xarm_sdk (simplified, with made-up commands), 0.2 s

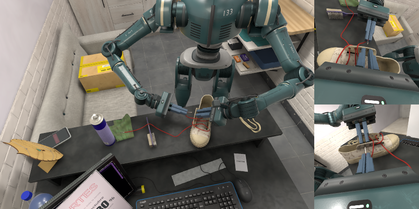R 435 -77 62, 11 96 -24, 98 -15 -15, 1. L 448 -9 79, -21 -78 -59, -98 14 16, 9. Base. Camera 951 -30 785, -59 -19 -79, -20 98 -9
right.set_servo_cartesian([434.9, -76.6, 61.5, -147.9, -73.3, 50.4])
right.set_gripper_position(9)
left.set_servo_cartesian([447.6, -9.1, 79.3, 165.1, -52.0, -86.4])
left.set_gripper_position(71)
base.move(0.0, 0.0, 0.0)

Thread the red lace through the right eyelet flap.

right.set_servo_cartesian([435.1, -76.6, 61.6, -147.9, -73.3, 50.3])
right.set_gripper_position(4)
left.set_servo_cartesian([447.5, -9.1, 79.4, 165.2, -52.0, -86.4])
left.set_gripper_position(74)
